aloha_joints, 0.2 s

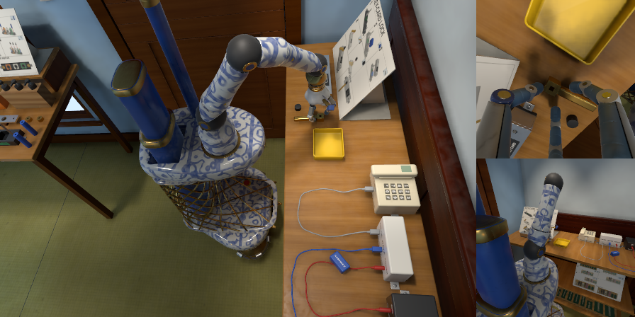R joints 21 25 47 120 -29 42 -135, 442 122 46, 6 1 -100, -100 2 -6, 47, tips 0 -31 146, 29 17 147, -27 15 146. Torso joints 466. Base. Camera 362 -739 1097, -18 52 -84, 98 8 -16
[0.370, 0.441, 0.813, 2.086, -0.505, 0.741, -2.364, 0.33, 0.000, -0.031, 0.146, 0.029, 0.017, 0.147, -0.027, 0.015, 0.146, 0.466, 0.000, 0.000, 0.000]

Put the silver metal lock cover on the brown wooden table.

[0.405, 0.376, 0.863, 2.029, -0.405, 0.844, -2.370, 0.32, 0.000, -0.032, 0.146, 0.026, 0.015, 0.147, -0.027, 0.015, 0.147, 0.466, 0.000, 0.000, 0.000]
